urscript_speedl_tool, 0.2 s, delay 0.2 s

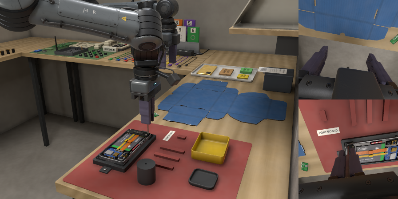R -14 353 737, 0 100 0, -41 0 -91, 12. L 66 286 1100, 0 100 0, -45 0 -89, 94. Base. Camera 426, -1 37 93, 100 2 0

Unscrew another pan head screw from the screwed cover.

speedl(in_tool([0.000, 0.003, 0.000, -0.02, 0.02, -2.08]), a=5) # right
rq_move(255) # right
speedl(in_tool([0.000, 0.000, 0.000, 0.00, 0.00, 0.00]), a=5) # left
rq_move(0) # left
set_base([0.000, 0.000, 0.00])
